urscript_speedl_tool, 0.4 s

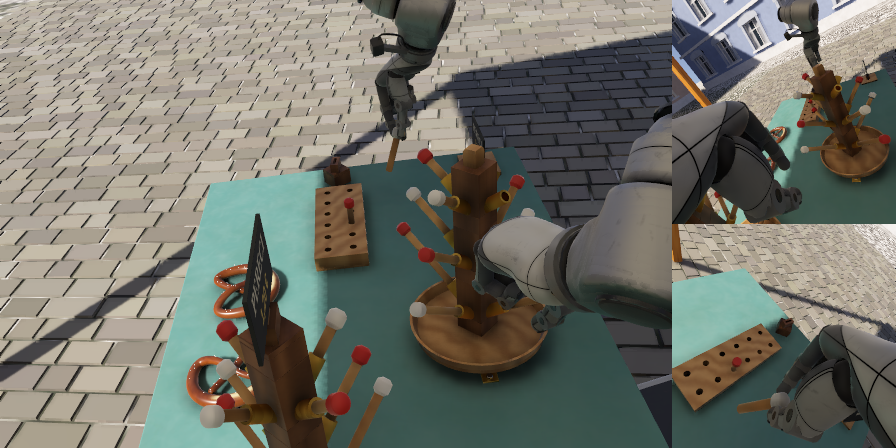R 40 531 1095, -1 98 -21, -38 19 90, 5, tips 16 36 134, 17 66 135, 7 48 67, -11 47 61. L 128 450 513, 0 96 30, 50 25 -83, 12, tips 15 -31 134, 16 -71 136, 7 -47 80, -11 -44 71. Base. Camera 772, -7 54 84, 99 13 0

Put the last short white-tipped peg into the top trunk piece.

speedl(in_tool([-0.067, -0.192, -0.046, 0.40, 0.27, 0.53]), a=5) # right
rq_move(255) # right
set_thumb([0.000, 0.000, 0.000]) # right
set_index([0.000, 0.000, 0.000]) # right
set_middle([0.000, 0.000, 0.000]) # right
set_ring([0.000, 0.000, 0.000]) # right
speedl(in_tool([0.000, 0.000, 0.000, 0.00, 0.00, 0.00]), a=5) # left
rq_move(226) # left
set_thumb([0.000, 0.000, 0.000]) # left
set_index([0.000, 0.000, 0.000]) # left
set_middle([0.000, 0.000, 0.000]) # left
set_ring([0.000, 0.000, 0.000]) # left
set_base([0.000, 0.000, 0.000])
